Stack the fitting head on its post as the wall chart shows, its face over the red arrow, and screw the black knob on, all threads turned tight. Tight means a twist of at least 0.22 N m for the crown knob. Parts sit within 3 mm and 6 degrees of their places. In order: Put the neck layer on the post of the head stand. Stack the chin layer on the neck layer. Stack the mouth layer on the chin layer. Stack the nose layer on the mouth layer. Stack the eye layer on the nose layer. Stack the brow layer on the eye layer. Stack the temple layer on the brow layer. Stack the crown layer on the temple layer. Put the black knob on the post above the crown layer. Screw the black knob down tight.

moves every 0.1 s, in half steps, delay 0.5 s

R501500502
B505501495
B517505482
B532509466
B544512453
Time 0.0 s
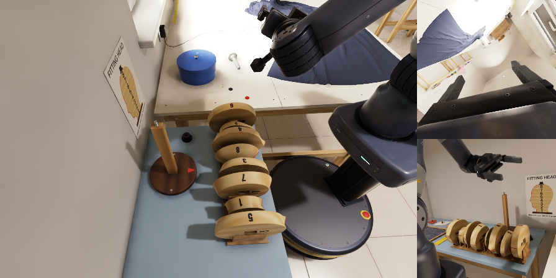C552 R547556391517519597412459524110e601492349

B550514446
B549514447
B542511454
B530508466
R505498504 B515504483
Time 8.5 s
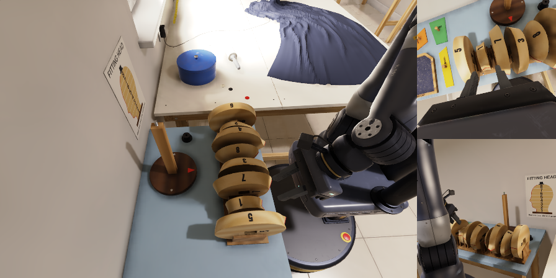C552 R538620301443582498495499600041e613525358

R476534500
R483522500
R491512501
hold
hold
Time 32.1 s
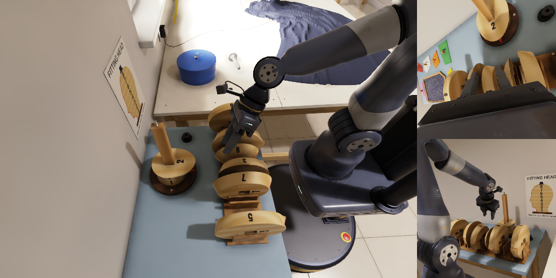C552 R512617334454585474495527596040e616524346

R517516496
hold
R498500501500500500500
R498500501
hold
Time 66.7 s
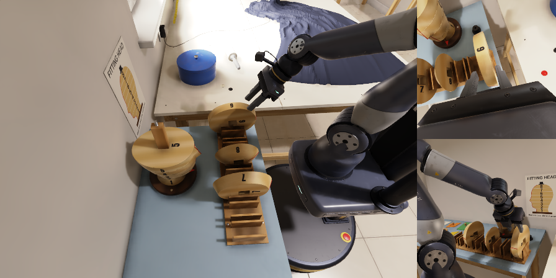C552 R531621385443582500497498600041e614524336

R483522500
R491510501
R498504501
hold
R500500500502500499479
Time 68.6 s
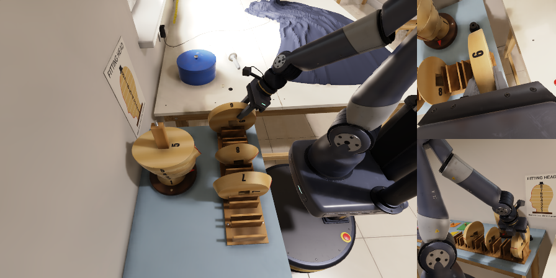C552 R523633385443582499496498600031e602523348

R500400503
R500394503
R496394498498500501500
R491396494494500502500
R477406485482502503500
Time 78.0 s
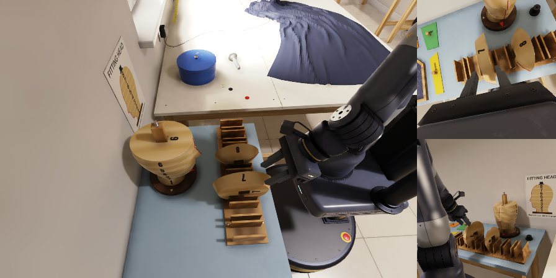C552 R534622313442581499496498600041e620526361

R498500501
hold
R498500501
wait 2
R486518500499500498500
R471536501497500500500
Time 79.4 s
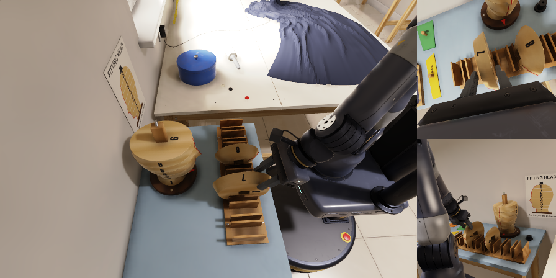C552 R528630313443582498496499600041e610524350

R501500502500500500479
hold
hold
hold
hold
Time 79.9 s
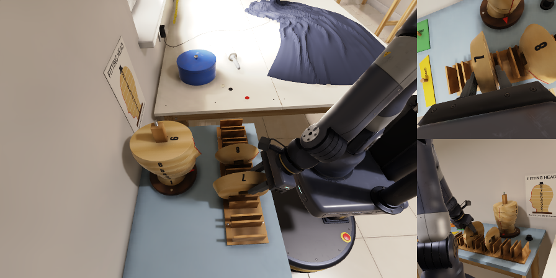C552 R525635313442582498496499600041e605523346

hold
R500480500
R500458500
R498434501
R496416501497500500500
R486404505488500501500
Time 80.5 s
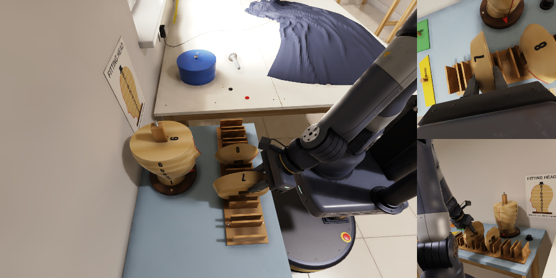C552 R525635313442582498496499600031e605523346

R474404511481500501500
R463420517471502501500
R455442520466502500500
R452454522462502502500
R452460522462502502500
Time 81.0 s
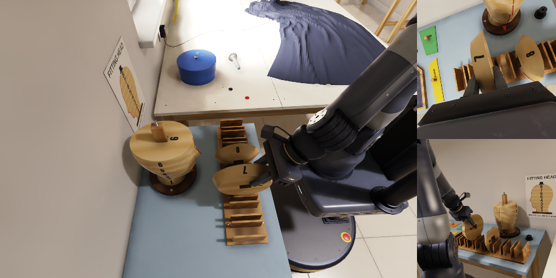C552 R524619313443582497496501600031e619525355

R452460522462502502500
R450458523461502501500
R452458522462502502500
R452460522462502502500
R452462522461504501500
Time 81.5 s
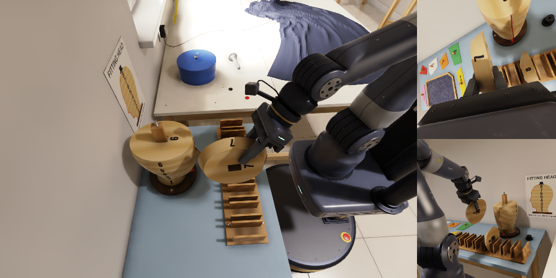C552 R513601319443577473497531595031e624526349

R450466523461504501500
R451470525462502502500
R452474526462502502500
R452480526461502501500
R452484526461502501500
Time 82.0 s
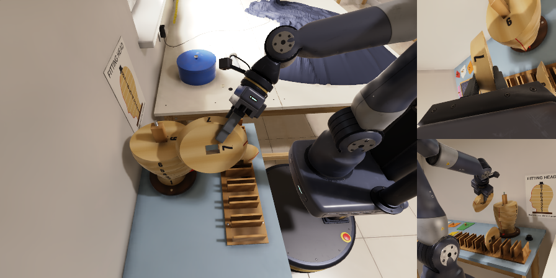C552 R500590325442563448498562578031e611524345

R451488527462502502500
R454490528462504502500
R454490528461504501500
R452490529463502499500
R454492528464502501500
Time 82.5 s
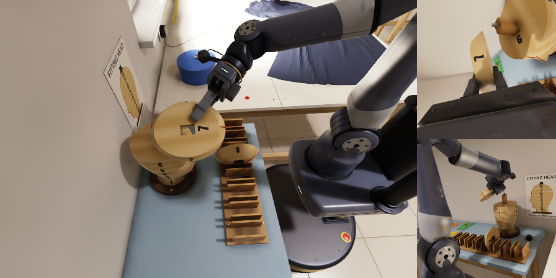C552 R486583332441540430499586550031e593524350

R457496526467502501500
R471514518476502500500
R485532510486502500500
R496524505493500500500
hold
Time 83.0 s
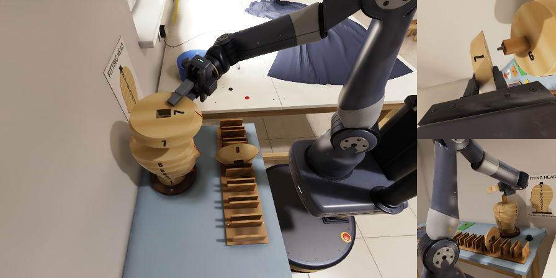C552 R473581340439513422500599517031e574529359

R502498499
hold
hold
R503498500498500501500
R503506500
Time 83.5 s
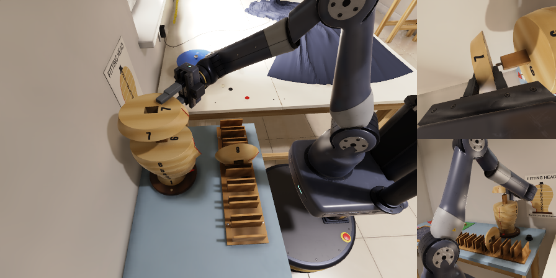C552 R467585344438500421499600500031e565534363

R501520502498502501500
R501528502
R503526500498502501500
R502522499
R502522499
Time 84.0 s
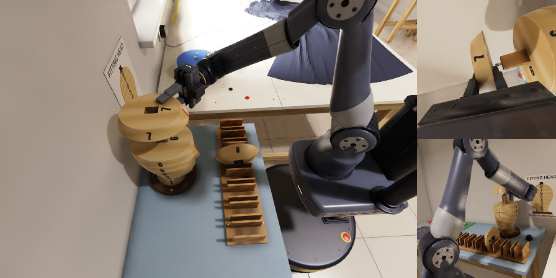C552 R467586344438500421499600500031e565534363

R503522500
R501524502
R500520500501500502519
hold
hold
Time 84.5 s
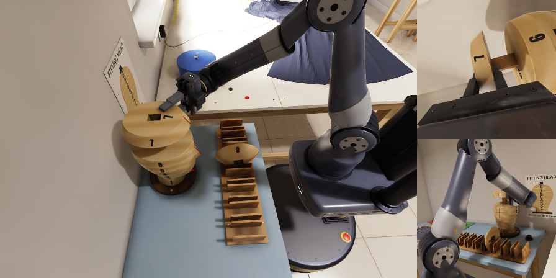C552 R467593344437499422499600500031e561536365

R503498500
hold
hold
R502500503503500498500
R507502507507500493500
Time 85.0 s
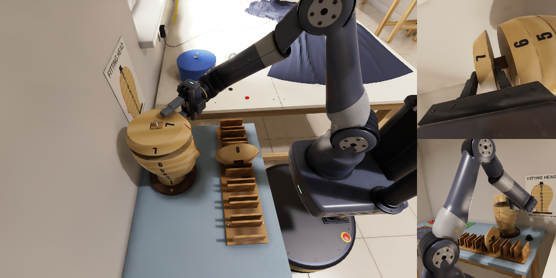C552 R467597344437499422498600500049e559538366

R511504512512500489500
R512506514516500488500
R512506514516500488500
R511508512514500488500
R507508510510500493500
R503504505505500497500
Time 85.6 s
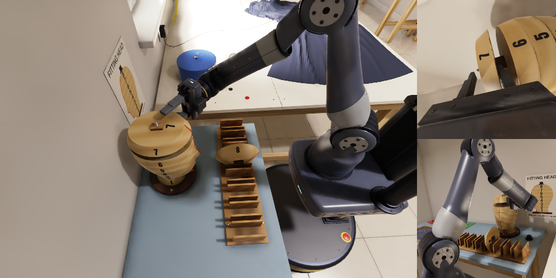C552 R468598345437504422502600504050e561536365

hold
hold
hold
hold
R503498498
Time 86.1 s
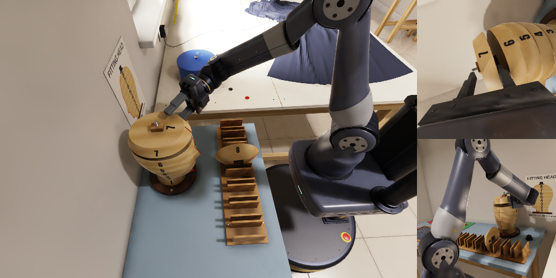C552 R470600348438519424511598516050e565534365

R504498495
hold
R502498499
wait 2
R512498514
R524498527
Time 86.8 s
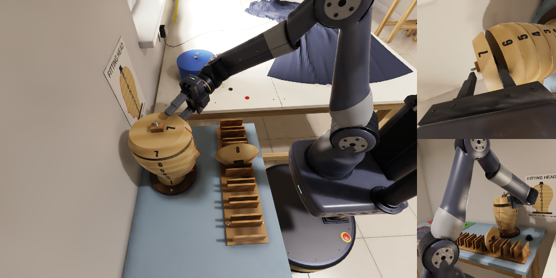C552 R470601347438520424511598516051e565534364

R528498536
R531498537
R538500529507498500500
R544504518514496500491
R551512503524496500500
R553516492532494500500
R548516485534494500500
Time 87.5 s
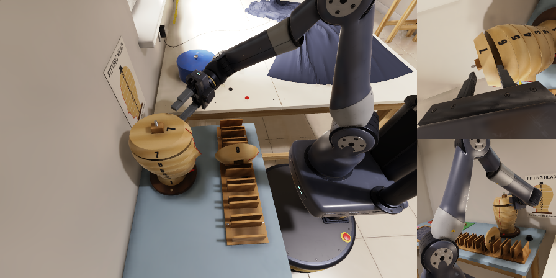C552 R476600354438520424511598516050e568534367

R543516484536494499500
R537514483536492499500
R531512485536492499500
R528512488536494499500
R526510489536494499500
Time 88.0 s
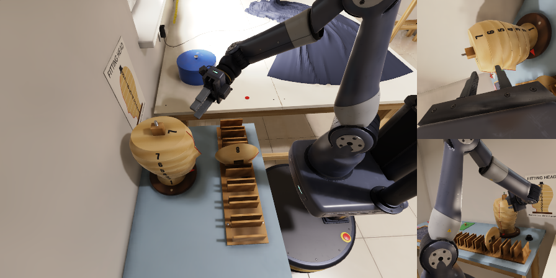C552 R489604355441537428510591539041e579528362

R526508489536494499500
R526508492536494499500
R526508492536494499500
R527508493536494499500
R531510492536492499500
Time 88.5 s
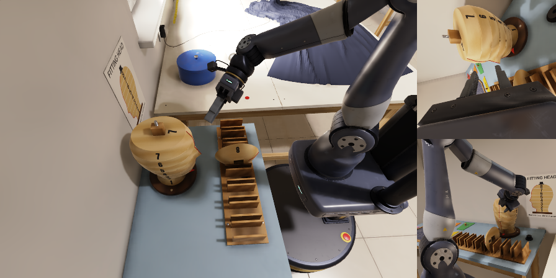C552 R497607351446561442507572569041e592524352

R535512490536492499500
R542514490536494499500
R549518490536494499500
R560526487536494499500
R568534486536494499500
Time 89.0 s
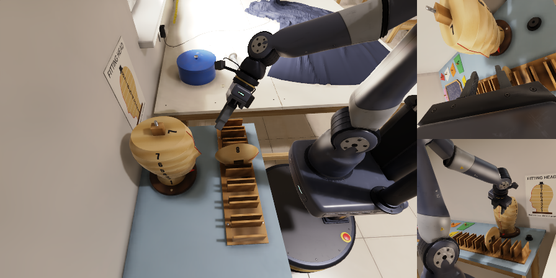C552 R505609348449578463503545589041e605523346

R568540486530494498500
R560544487523496498500
R540544491514498500500
R521540492507498500500
R509526496
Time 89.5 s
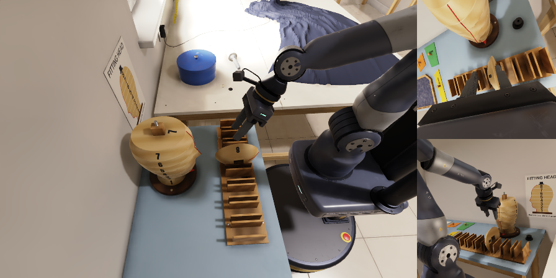C552 R520616345450586489498511599041e623525344

hold
hold
hold
hold
R498500501
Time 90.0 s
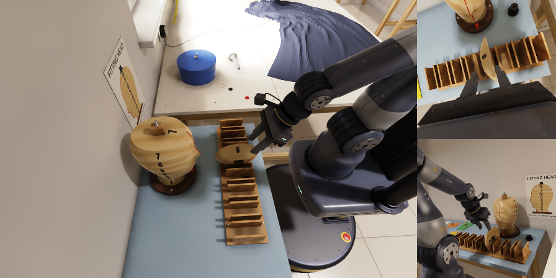C552 R529626342451587499495499600041e627526348

R497502502
hold
R500500503
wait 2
R490516500502500499500
R478534501
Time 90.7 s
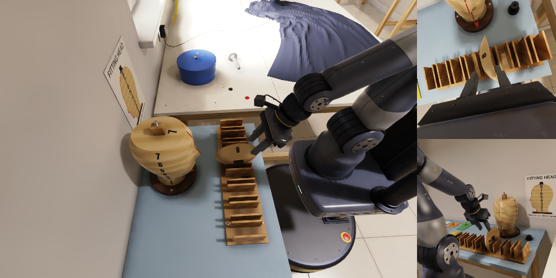C552 R529627342451587499495499600041e626526348

R476542500
R478538501
R483530500
R488522501
hold
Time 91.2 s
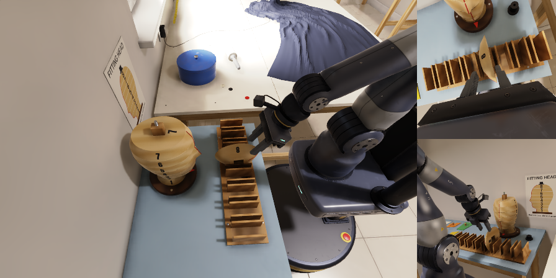C552 R527629342451587499495498600041e620525347

R498502501
hold
R500500500500500500479
hold
hold
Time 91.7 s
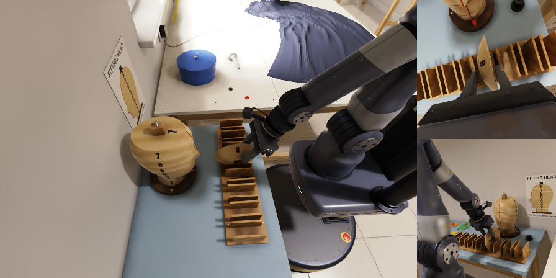C552 R522638342451587499495498600041e608523346

hold
hold
hold
hold
hold
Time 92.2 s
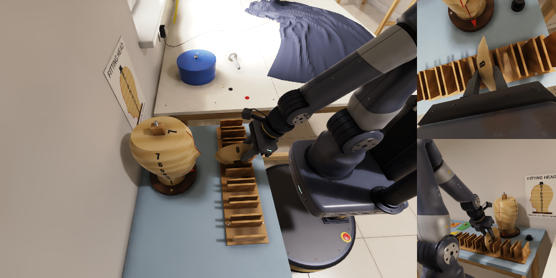C552 R522638342451587500496498600031e607523346

R500482500
R500462500
R500438500
R497424500497502500500
R490410500493502500500
R481404501486500500500
R470408499477500499500
R459418497470502499500
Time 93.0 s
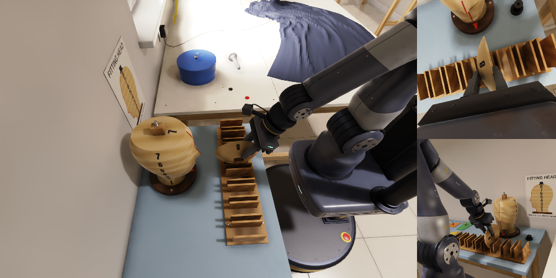C552 R523630342451587499495498600031e616524347

R454430498467502501500
R453438499465502503500
R453440499462502502500
R454442498464502501500
R456442500464502501500
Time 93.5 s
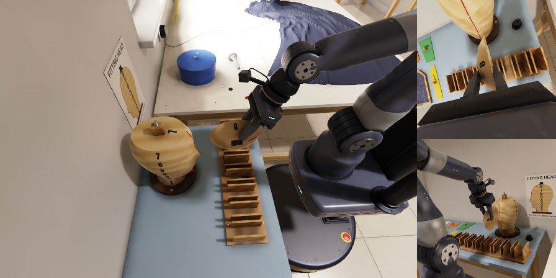C552 R517606342452587485497515599031e624526345

R456440500464502501500
R456444500464502501500
R456450500464502501500
R456458500464502501500
R454466501464504501500
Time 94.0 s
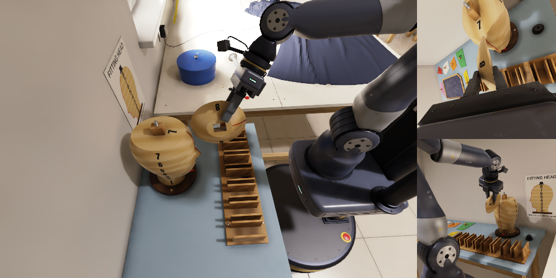C552 R504589341451576458498548588031e612524344

R455476502464504501500
R457484501464502501500
R457494501464502501500
R456502504464502501500
R456508504464502501500
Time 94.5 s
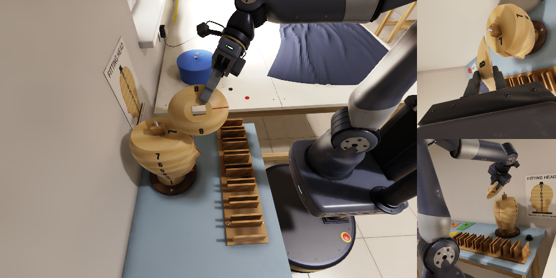C552 R492576341450557435499574567031e598524348

R456512504466502500500
R458514503466502500500
R457514506464502501500
R459514504465502503500
R462516505468502500500
